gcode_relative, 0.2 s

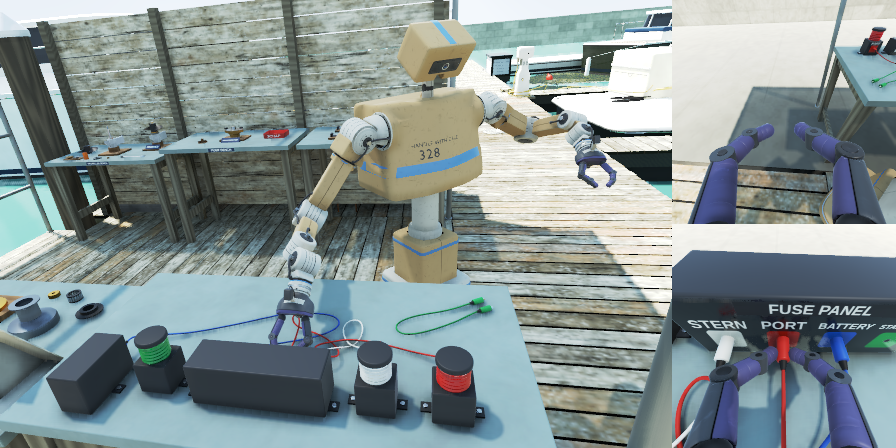R 366 -730 906, 59 -55 -59, -68 -73 0, 11, tips 0 -15 146, 0 12 146. L 404 370 1069, 72 -51 -47, -58 -81 -1, 23, tips 0 20 146, 0 -19 146. Base. Camera 1090 -943 1562, -81 42 -41, 49 87 -8

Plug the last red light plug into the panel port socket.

T1 G91 G1 X0.0 Y0.0 Z0.0 A0.0 B0.0 C0.0 S15.5
T1 M100 (thumb) 0.0 -2.3 0.2
T1 M100 (index) 0.0 3.2 -0.4
T2 G91 G1 X0.0 Y0.0 Z0.0 A0.0 B0.0 C0.0 S22.3
M100 (base) -0.3 0.2 0.0
